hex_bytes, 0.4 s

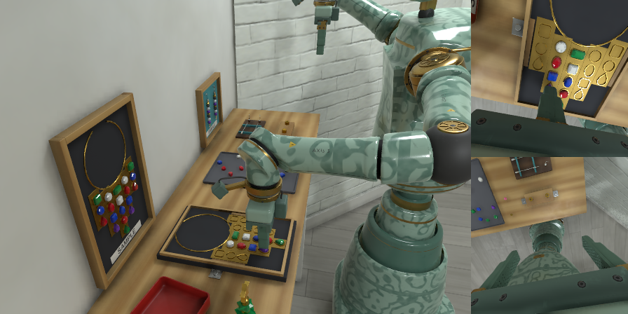R 260 257 1151, 0 100 0, 25 0 97, 110. L 40 516 558, 1 100 -1, 24 0 97, 0. Base. Camera 558, -2 49 87, 100 4 0

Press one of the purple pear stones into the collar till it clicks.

8008008008008008000007FC806892800800800FEE800800800
